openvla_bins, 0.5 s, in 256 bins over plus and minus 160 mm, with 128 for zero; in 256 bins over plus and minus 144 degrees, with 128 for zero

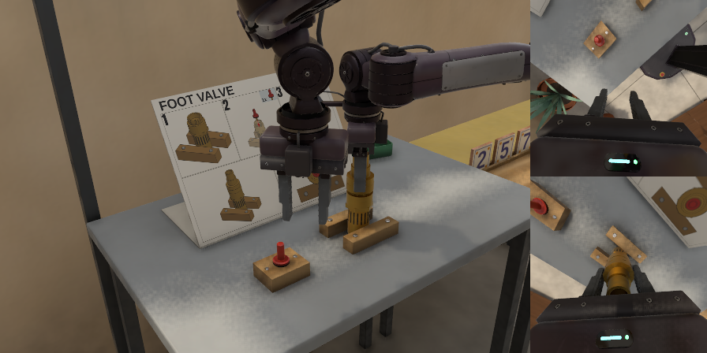R 179 4 957, 5 90 44, 20 -44 88, 50. L 57 51 719, 5 90 44, 96 7 -26, 40. Base. Camera 552, -5 -90 -44

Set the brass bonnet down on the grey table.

128 128 128 127 115 121 93 128 128 128 128 128 128 94 128 128 128
